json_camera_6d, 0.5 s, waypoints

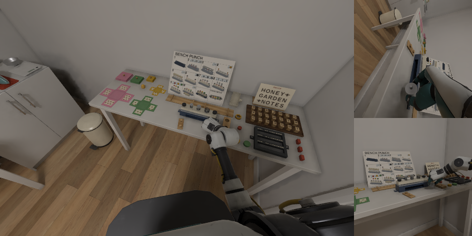R 196 56 833, 31 4 95, -83 -48 30, 11, tips 16 27 124, 15 62 125, 7 44 63, -10 41 57, -22 42 51. Base. Camera 1517, 0 -64 -77
{"arm": {"position": [0.196, 0.056, 0.833], "rotation": [-0.469, 0.876, 0.115, -0.825, -0.481, 0.296], "gripper": 0.011, "thumb": [0.016, 0.027, 0.124], "index": [0.015, 0.062, 0.125], "middle": [0.007, 0.044, 0.063], "ring": [-0.010, 0.041, 0.057], "little": [-0.022, 0.042, 0.051]}, "base": [0.000, 0.000, 0.000]}

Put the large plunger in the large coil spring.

{"arm": {"position": [0.197, 0.053, 0.831], "rotation": [-0.760, 0.650, 0.015, -0.619, -0.730, 0.289], "gripper": 0.000, "thumb": [0.017, 0.047, 0.118], "index": [0.018, 0.041, 0.118], "middle": [0.007, 0.044, 0.063], "ring": [-0.010, 0.043, 0.056], "little": [-0.021, 0.041, 0.051]}, "base": [0.000, 0.000, 0.000]}
